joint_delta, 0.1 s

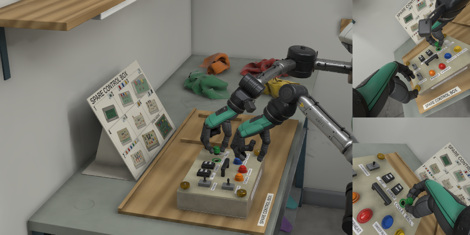R joints 111 -5 -91 72 66 -73 62, 556 194 114, 0 -1 -100, 94 33 0, 17, tips 15 31 125, 24 64 125, 6 63 126, -10 41 57, -21 41 52. L joints 148 102 -107 132 83 -85 30, 419 359 184, 0 0 -100, -100 0 0, 30, tips 15 -24 124, 24 -69 126, 6 -69 125, -10 -40 66, -21 -39 59. Torso joints 170. Base. Camera 162 1782 898, 29 -88 -38, -95 -31 -2

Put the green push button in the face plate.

R492495496497492511500485t500511497i499495498m499492497r500500500l500500500 L500500500500500500500499t500500500i500499500m500500500r499500499l500500500
